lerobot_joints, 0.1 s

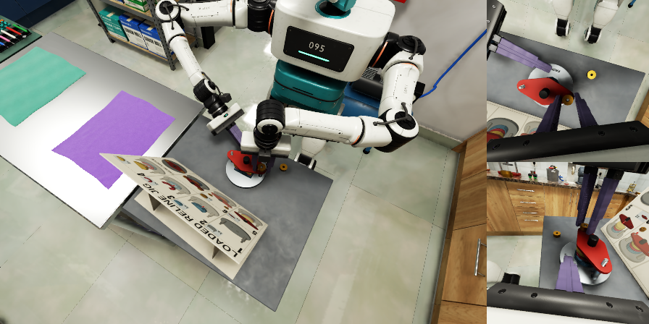R joints 89 65 -111 121 -63 19 -45, 432 -80 31, 26 80 -54, 95 -31 0, 0. L joints 92 7 -81 74 -91 100 -92, 494 -3 83, 0 0 -100, -35 94 0, 34. Torso joints 333. Base. Camera 796 86 736, -40 -21 -89, -46 89 0
{"right_j1.pos": 88.9, "right_j2.pos": 65.4, "right_j3.pos": -110.6, "right_j4.pos": 121.0, "right_j5.pos": -63.0, "right_j6.pos": 19.4, "right_j7.pos": -45.3, "right_grip.pos": 0, "left_j1.pos": 92.2, "left_j2.pos": 7.1, "left_j3.pos": -81.1, "left_j4.pos": 73.9, "left_j5.pos": -90.5, "left_j6.pos": 99.6, "left_j7.pos": -92.4, "left_grip.pos": 27, "t1.pos": 332.8, "forward.pos": 0.0, "left.pos": 0.0, "turn_left.pos": 0.0}

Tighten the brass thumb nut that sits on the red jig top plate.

{"right_j1.pos": 89.0, "right_j2.pos": 65.3, "right_j3.pos": -110.9, "right_j4.pos": 120.8, "right_j5.pos": -63.2, "right_j6.pos": 19.5, "right_j7.pos": -45.0, "right_grip.pos": 0, "left_j1.pos": 92.2, "left_j2.pos": 7.1, "left_j3.pos": -81.2, "left_j4.pos": 73.8, "left_j5.pos": -90.5, "left_j6.pos": 99.6, "left_j7.pos": -66.5, "left_grip.pos": 27, "t1.pos": 332.7, "forward.pos": 0.1, "left.pos": 0.0, "turn_left.pos": 0.0}
